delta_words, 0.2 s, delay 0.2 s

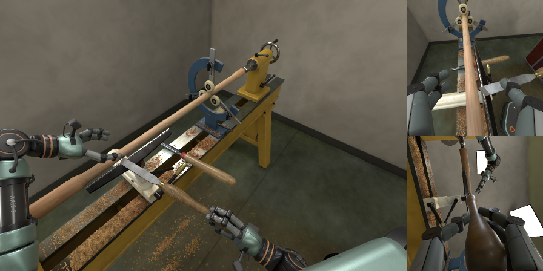R 20 545 208, -85 -15 51, 16 -99 -3, 12, tips 0 -16 144, 12 13 144, -12 15 145. L -300 461 401, 59 60 54, 65 5 -76, 90, tips 0 55 146, 12 -53 146, -12 -52 147. Base. Head -17 46. Camera 1659, 0 72 70, 100 0 0

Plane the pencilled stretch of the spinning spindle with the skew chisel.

R up 1 tipaway 0 close 12t500516494i500484491m500479489 L left 3 down 44 near 7 tipnear 2 cw 3 tipleft 1 open 1t500500500i500501500m500500500 B500500500
